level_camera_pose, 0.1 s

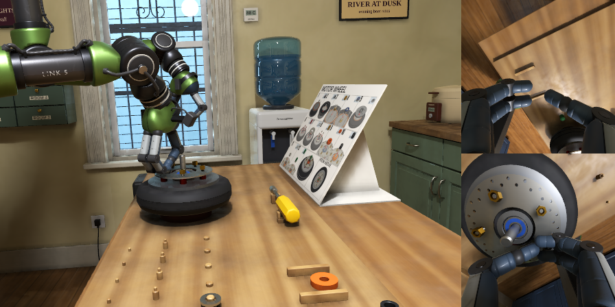R -144 179 770, -1 100 -1, -44 -2 -90, 0, tips 0 -7 127, 12 4 129, -12 5 129. L -138 115 1155, 0 100 0, 91 0 -41, 16, tips 0 17 129, 12 -16 131, -12 -15 131. Base. Camera 284, -1 18 98, 100 4 0
R464545442499600499456498410000t500500500i500500500m500500500 L466529539500600500591500459016t500500500i500500500m500500500 B500500500

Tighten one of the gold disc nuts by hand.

R464545442500600500441500419000t500505497i500498499m500497499
